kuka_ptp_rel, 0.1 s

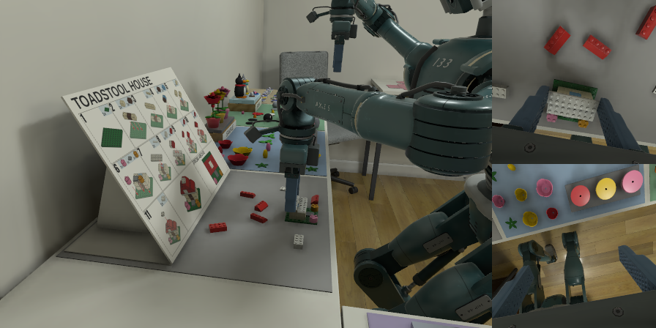R joints 133 53 -96 116 -54 104 -114, 329 -208 257, 0 0 -100, 0 -100 0, 110. L joints 92 61 -92 116 91 -89 55, 408 253 39, 0 -1 -100, -1 -100 1, 63. Torso joints 254. Base. Camera 367 942 363, 18 -92 -35, -98 -20 1

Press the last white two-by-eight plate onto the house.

L: PTP_REL {A1 -0.16, A2 0.12, A3 -0.07, A4 0.11, A5 -0.16, A6 0.16, A7 -0.01}
L: GRIP(53.5)
